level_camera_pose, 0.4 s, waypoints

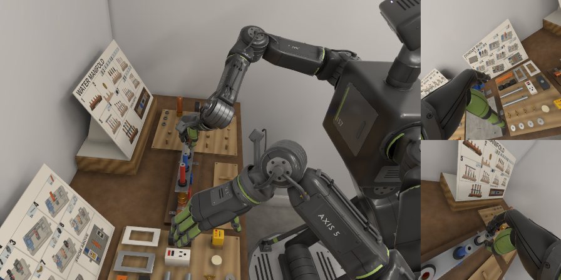R -22 642 759, -6 100 8, -54 -10 84, 22, tips 15 29 125, 24 65 125, 6 66 125, -10 42 62, -22 41 57. L 36 522 355, 0 100 0, 100 0 8, 96, tips 15 12 123, 21 -106 124, 4 -106 125, -13 -107 122, -28 -104 102. Base. Camera 1635, 5 64 77, 100 -8 0
R494661440494600508446490584022t500500500i500500500m500500500r500500500l500500500 L509631339500600500600500508096t500500500i500500500m500500500r500500500l500500500 B500500500

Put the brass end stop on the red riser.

R495654446495600508446491583028t500495500i500505500m500504500r500500502l500499502
